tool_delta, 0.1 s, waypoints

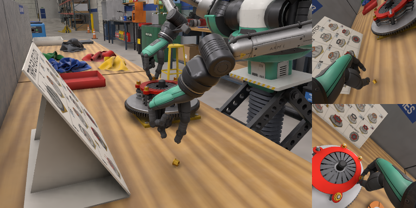R -12 223 969, 1 100 1, -92 1 -39, 1, tips 15 35 124, 17 58 126, 6 44 64, -10 41 57, -22 41 52. L 31 269 562, -1 100 0, 80 1 -60, 12, tips 15 -28 125, 15 -66 125, 6 -43 74, -10 -40 66, -21 -39 60. Base. Camera 342, 0 32 95, 100 1 0

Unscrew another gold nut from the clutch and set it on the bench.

R501501499499500443499t502514496i502485494m500501498r499502499l500501498 L500501501499501500501t500500500i500500500m500500500r500500499l500500500 B500501500
